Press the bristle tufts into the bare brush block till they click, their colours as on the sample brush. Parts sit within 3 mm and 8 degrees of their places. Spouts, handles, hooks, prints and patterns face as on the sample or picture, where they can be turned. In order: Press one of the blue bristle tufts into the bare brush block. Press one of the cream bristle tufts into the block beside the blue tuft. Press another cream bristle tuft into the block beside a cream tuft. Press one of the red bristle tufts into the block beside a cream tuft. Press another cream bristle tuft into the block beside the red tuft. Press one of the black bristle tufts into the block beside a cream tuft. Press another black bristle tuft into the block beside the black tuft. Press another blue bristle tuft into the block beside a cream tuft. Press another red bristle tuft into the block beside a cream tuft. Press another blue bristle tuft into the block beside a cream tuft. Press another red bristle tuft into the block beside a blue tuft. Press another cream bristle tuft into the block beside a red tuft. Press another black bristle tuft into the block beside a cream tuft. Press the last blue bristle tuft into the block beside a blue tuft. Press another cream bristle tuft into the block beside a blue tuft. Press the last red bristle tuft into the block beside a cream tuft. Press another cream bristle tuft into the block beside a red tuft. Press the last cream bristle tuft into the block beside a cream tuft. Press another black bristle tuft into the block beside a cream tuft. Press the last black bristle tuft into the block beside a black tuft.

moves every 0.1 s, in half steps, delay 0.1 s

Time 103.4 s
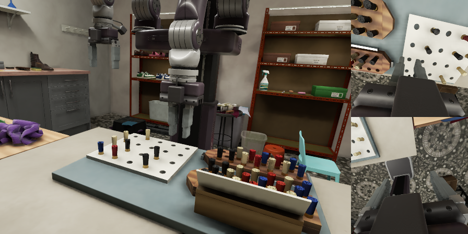C515 R435506443500600500409500542094e442381457 L504543372501600500409501541025e518422400

L454546501
L478552501
L493546500
L498534501
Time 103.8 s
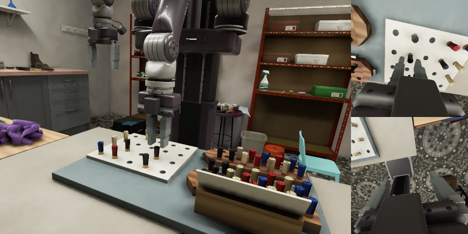C515 R434506443500600500409500542094e442381457 L493552372501600500409501540025e511432400

L501518502
L501506502
hold
hold
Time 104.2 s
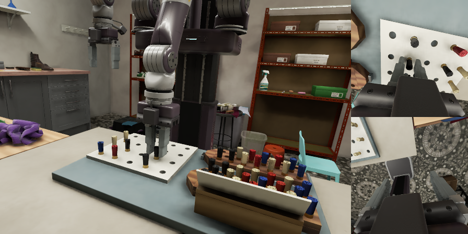C515 R435506443500600500409500542094e442381457 L493557372500600500409500541025e511437400

L501498502500500500475
hold
hold
hold
